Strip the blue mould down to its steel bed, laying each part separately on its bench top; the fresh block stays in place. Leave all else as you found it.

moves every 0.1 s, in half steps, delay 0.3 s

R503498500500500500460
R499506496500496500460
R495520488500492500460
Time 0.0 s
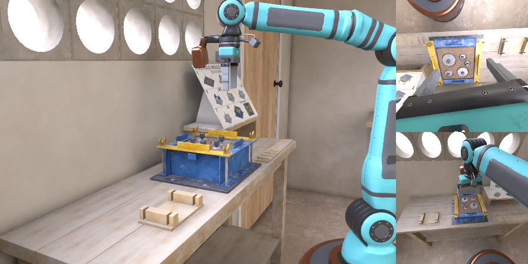C511 R526522533500600500471500404110

R487546472500480500460
R481574456500470500460
R475594443500460500460
R471606435500456500460
R471610435498456501460
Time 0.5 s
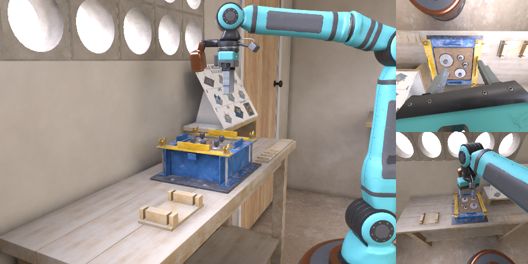C511 R525525531500600500475500403070

R472614440498456501471
R478610450498462501500
R484604463498470501500
R492584478498480501500
R498560489
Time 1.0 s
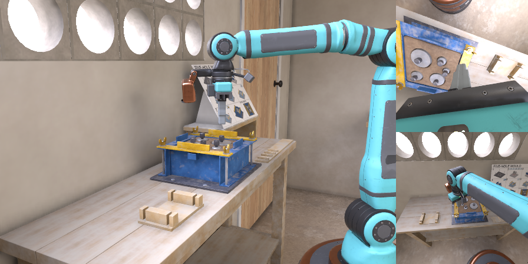C511 R518550517500600500510500400000

R502534496
hold
hold
R501498502
R501498502
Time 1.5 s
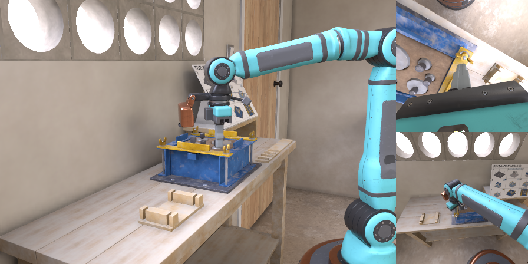C511 R516566513500600500521500402000

hold
hold
hold
R504496502
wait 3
R502496496
R503496473
R509496452
R532498449
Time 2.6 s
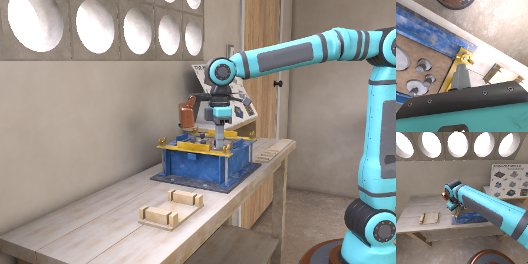C511 R516566513500600500521500402000

R555498463
R570496498
R566496531
R539496558
R507498570
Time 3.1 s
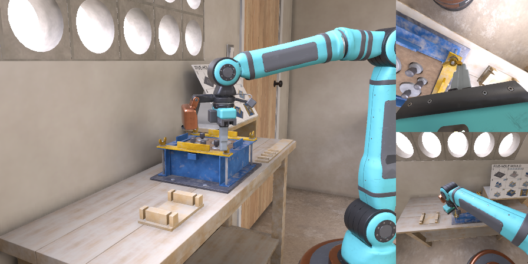C511 R520566506500600500521500402000

R471498562
R444498543
R433496505
R438498471
R465496443
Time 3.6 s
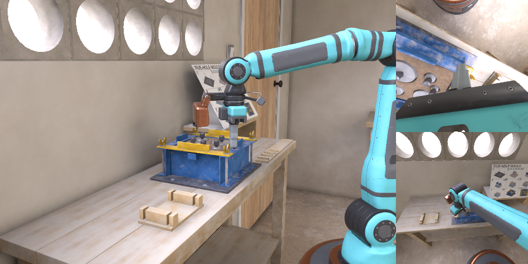C511 R526566515500600499521499402000

R497498429
R534496439
R560498459
R571496497
R567496529
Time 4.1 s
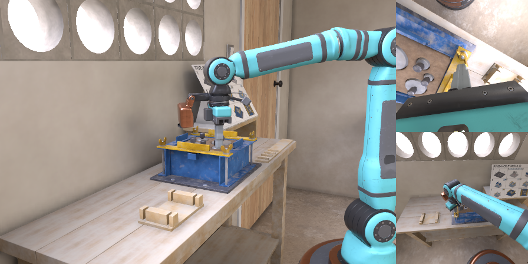C511 R516565510500600500521500402000

R541496557
R510498570
R470498563
R444498543
R431498506
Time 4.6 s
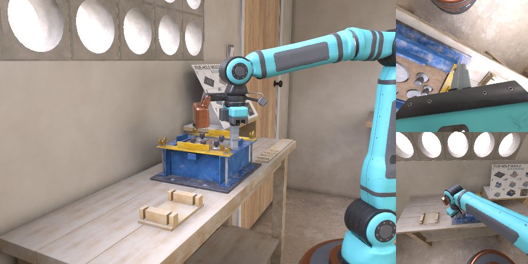C511 R527565508499600500521500402000

R437498472
R465496443
R495496430
R534496439
R559496458
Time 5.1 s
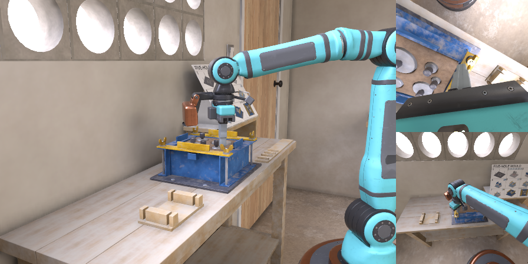C511 R519565517500600499521499402000

R573496496
R567496529
R541498557
R509498572
R472498563
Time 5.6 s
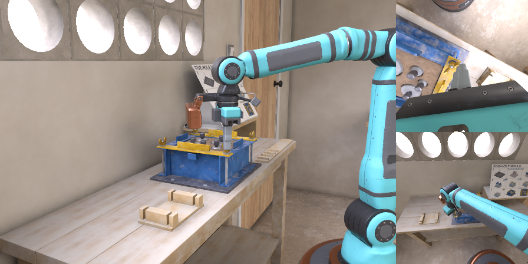C511 R523565505500600500521500402000

R446498544
R433498505
R437498472
R463496442
R495496430
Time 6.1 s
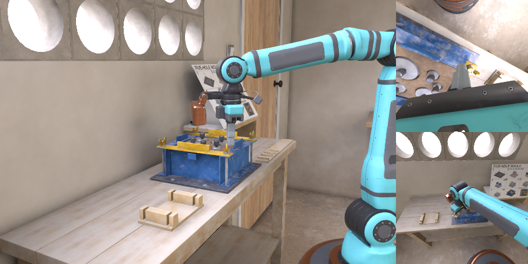C511 R524565517500600499521499402000

R533496437
R559496458
R571496494
R567496529
R542498559
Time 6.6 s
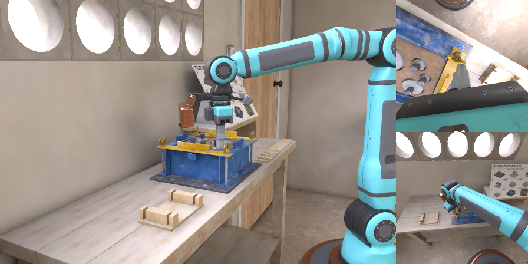C511 R517565507500600500521500402000

R510498570
R472498563
R447498543
R434498506
R437498472
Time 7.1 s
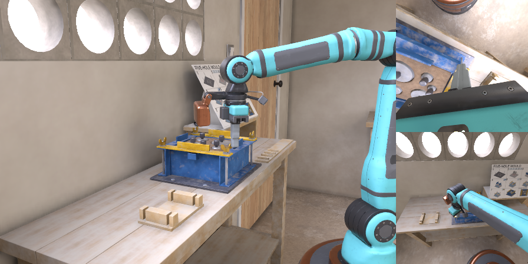C511 R528565513500600500521500402000

R462498443
R493496430
R533496437
R559496458
R570498495
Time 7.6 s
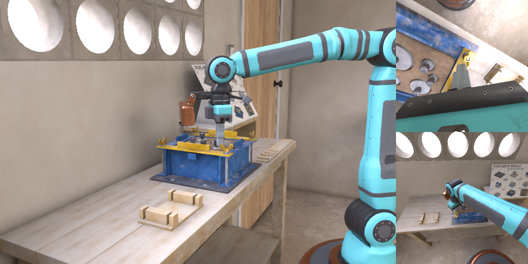C511 R517565515500600500521500402000

R563496525
R540494531
R517488520
R501478507
R496468501
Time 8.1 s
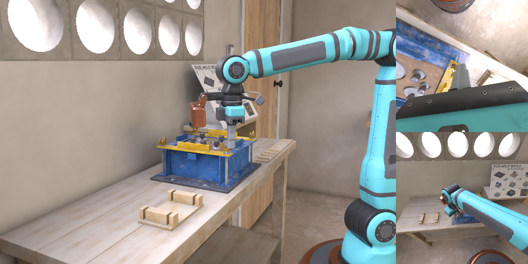C511 R526564507500600500521500402000

R485468505
R475478511500500500533
R472492513
R475502511
R485514507
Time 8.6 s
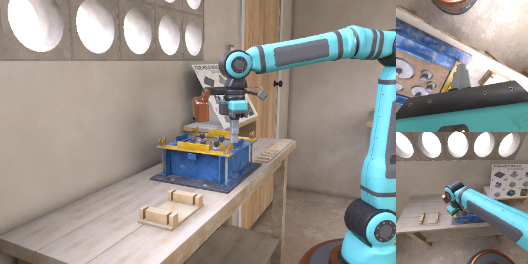C511 R527561509500600500521500402000

R495524504
R501530502
R503532500
R501526502
R501520502
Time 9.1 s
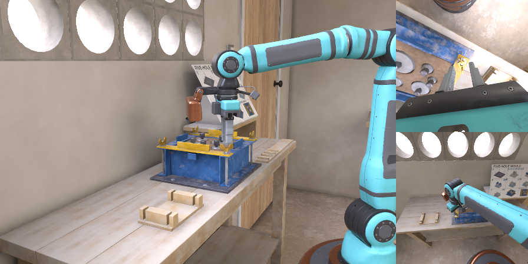C511 R522561511500600500521500402033

R501510502
hold
hold
hold
R503498500500500500467
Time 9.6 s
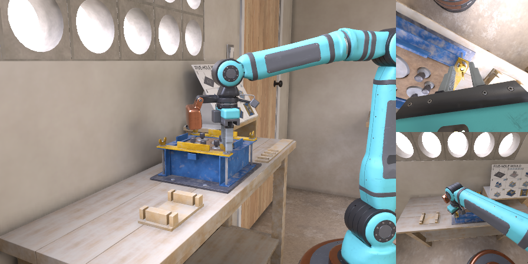C511 R522567511500600500521500402033

hold
hold
hold
R502496499
R502488499
R500478500
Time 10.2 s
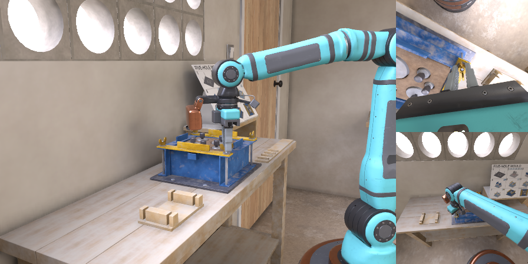C511 R522567511500600500521500402016

R500464500
R497456500501498502500
R485462495500494500500
R464474489500490500500
R433500481500482500500
R408520473500476500500
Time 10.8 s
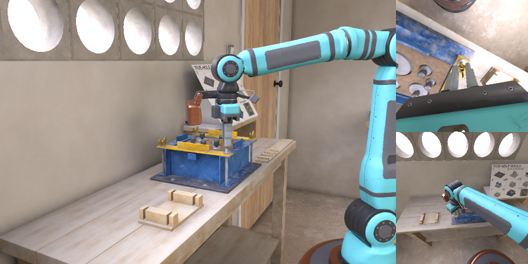C511 R522563511500600500521500402016

R393536468500468500500
R388542464500464500500
R385546464498462501500
R386546466498460501500
R388548467498458501500
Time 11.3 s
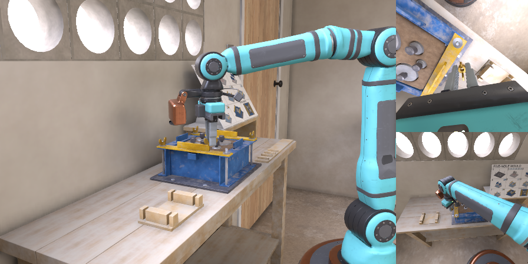C511 R507563507501600500535500406016

R388550467500456503500
R392552469501456502500
R396552471500456500500
R406554473500456500500
R420558477498456501500
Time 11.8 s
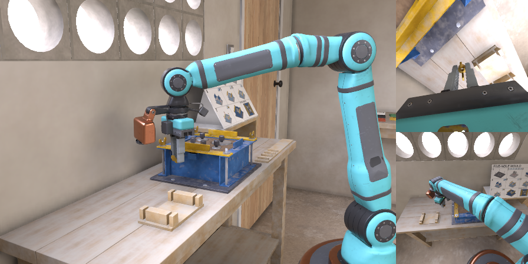C511 R482574499500600500561500421016

R444562484498460501500
R467564492498468501500
R483558496498480501500
R496548498
R500534500500496500500
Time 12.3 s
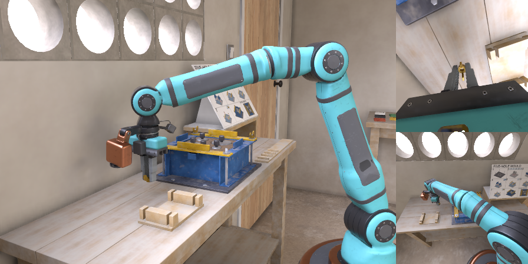C511 R463586493501600500584500445016

R503522500
R501510502
hold
hold
R503498500500500500516
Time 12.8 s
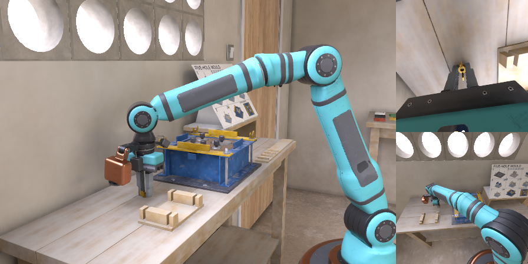C511 R460596492500600500588500453016

hold
hold
hold
R503494503
R501480502
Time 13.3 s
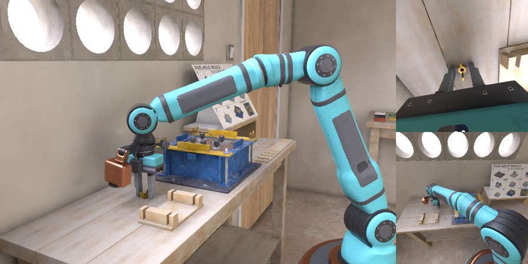C511 R460598492501600500588500453032

R503462503
R508434503
R521416506
R549408514
R578414523
R603424531
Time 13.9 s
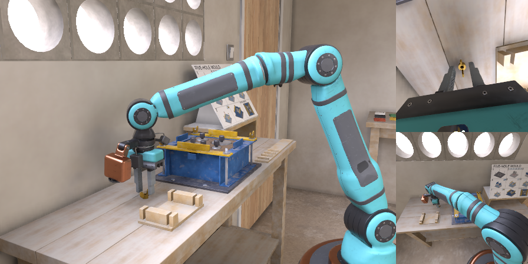C511 R461593492501600500588500453032

R618436536
R623444536
R626450539
R628452538500500500500
R628454538
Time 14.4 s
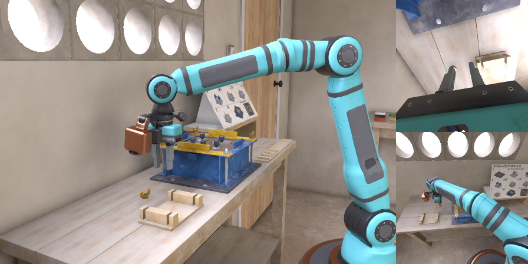C511 R474577496500600500588500453032

R628454538
R625456538
R614462534
R594474527
R565502518
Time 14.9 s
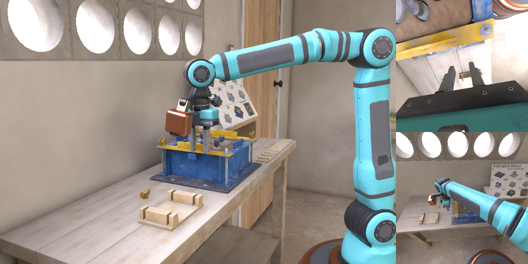C511 R503566505500600500588500453032

R538530510
R518542506
R507540502
R504528502
R501520502
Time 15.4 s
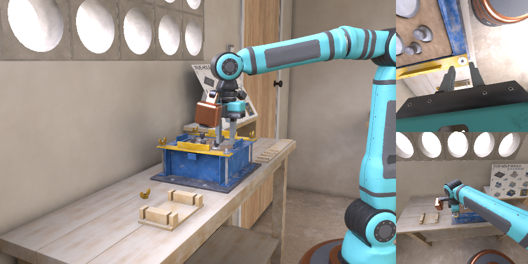C511 R521563511500600500588500453032

hold
hold
hold
R503498500500500500467
hold
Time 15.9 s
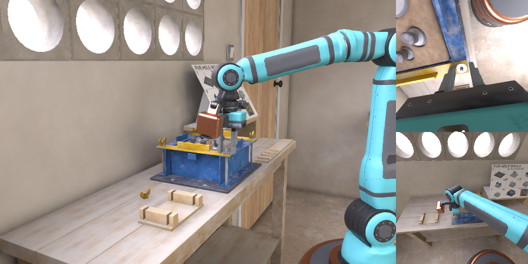C511 R522570511500600500588500453032

hold
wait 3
R503490500
R503478500
R500460500
R500446500
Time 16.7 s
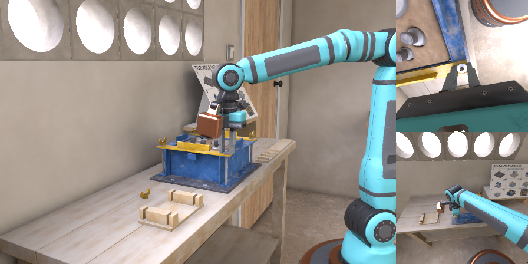C511 R522570511500600500588500453022

R492444499
R479454497
R449480493
R420508490
R396530486
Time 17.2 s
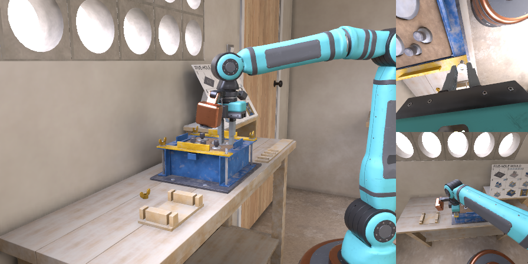C511 R521561511500600500588500453022

R384542484
R379548485
R378550484
R381556484
R384560484
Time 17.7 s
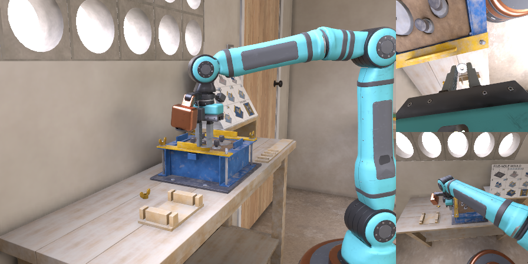C511 R502565508501600500588499453022

R390570486
R400580488
R420588490
R441590493
R466578495
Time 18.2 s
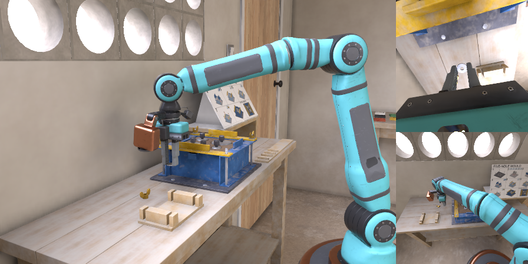C511 R476578504501600500588499453022

R486560499
R498538501
R503524500
R503512500
hold
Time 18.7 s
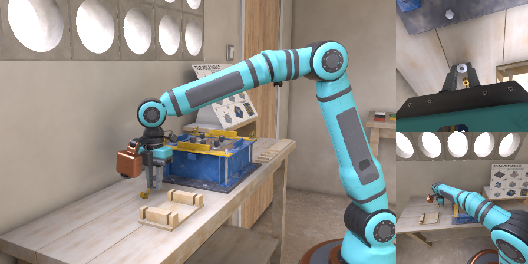C511 R466596503501600500588500453022

hold
hold
R501498502500500500510
hold
hold
hold
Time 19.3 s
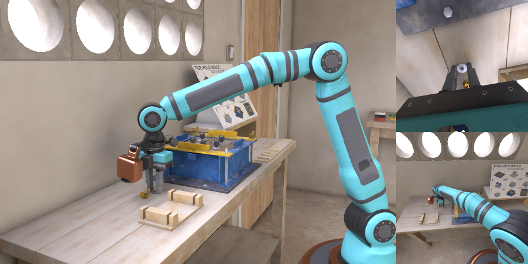C511 R466598503500600500588500453022

R503492503
R504478505
R507454518
R513428536
R520410557500500500467
R523400573
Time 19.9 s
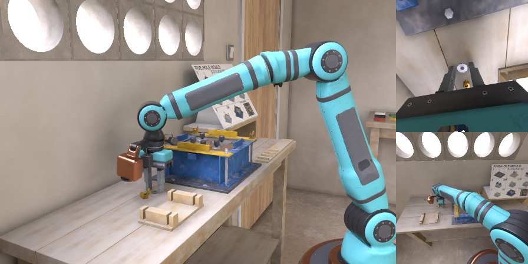C511 R466597503500600500588500453032

R528400582
R527402587
R529402589
R528406592
R527416587
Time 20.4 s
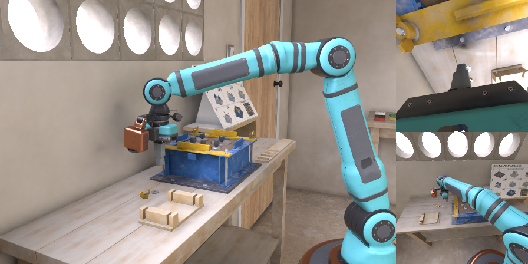C511 R469580515500600500588500453000

R523434575
R517466557
R509500535
R503526516
R501534504
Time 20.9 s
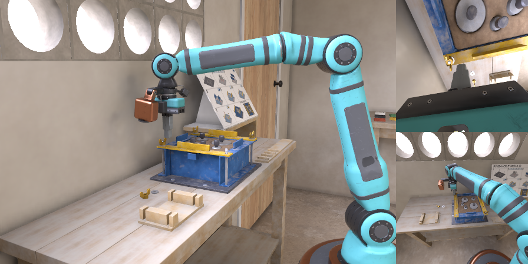C511 R475561534500600500588500453000

R501528502
hold
hold
hold
hold
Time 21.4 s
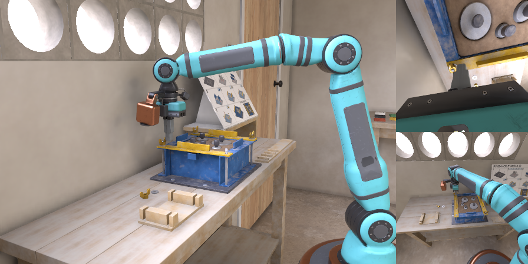C511 R475565537501600500588500453000

R499496527
R495496549
R473496557498500501500
R450498540
R434498506
R437500472
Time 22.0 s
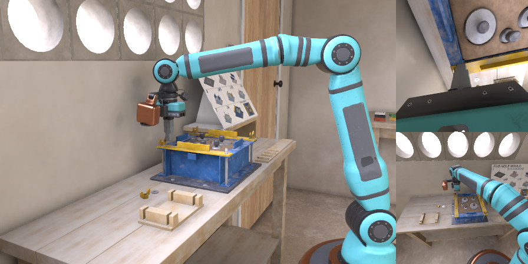C511 R474566542500600500588500453000

R463496442501500502500
R495496430
R533496437
R559496458
R571496494
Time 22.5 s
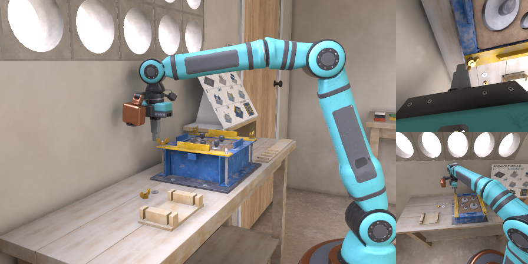C511 R463566540500600500588500453000

R567496526
R542496559
R511496572
R474496565
R446498544
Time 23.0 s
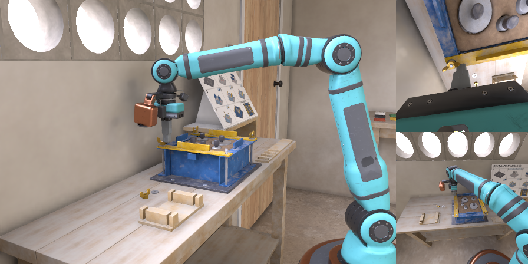C511 R475566536499600500589501454000

R434498509
R437498475
R463496445
R493496430
R529496436
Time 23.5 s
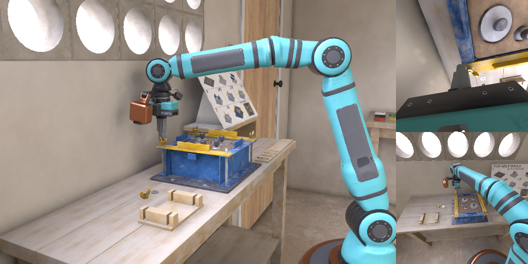C511 R468565545500600499589500453000

R556496455
R569496491
R569496525
R544496557
R516496571
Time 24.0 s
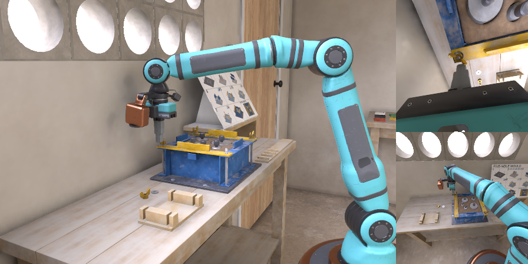C511 R469565533500600500589500453000

R477498565
R448498547
R434498512
R436498478
R460496447
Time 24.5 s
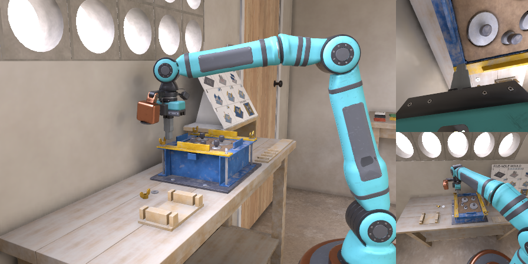C511 R474565543499600500589500453000

R488496431
R526496435
R555496453
R571496487
R571496521
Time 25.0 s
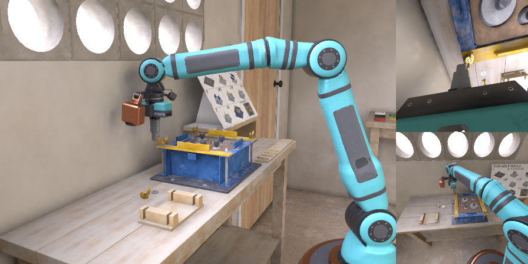C511 R464565537500600500589500453000

R547496555
R517496569
R479496565
R451498550
R435498516
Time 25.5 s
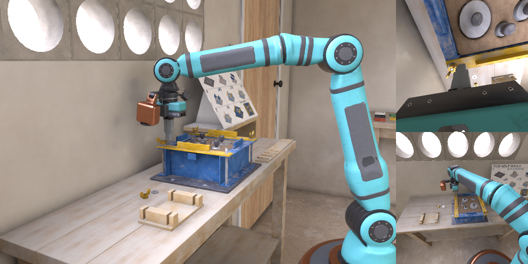C511 R475565538499600500589500454000

R435498482
R456496448
R485496431
R523496435
R553496452
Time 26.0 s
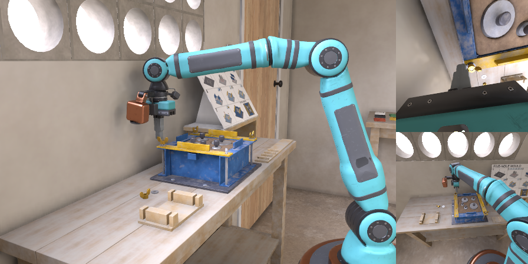C511 R465565543500600500588500453000

R569496485
R570496517
R549496551
R520498570
R484498567
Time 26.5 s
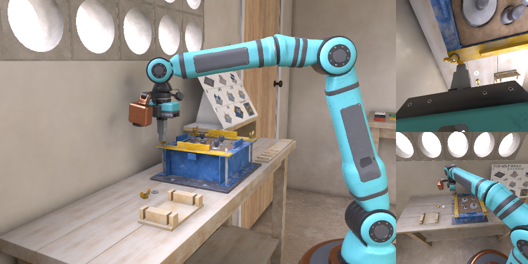C511 R470565533500600500589500453000

R453498553
R436498518
R434498485
R458496451
R482496436
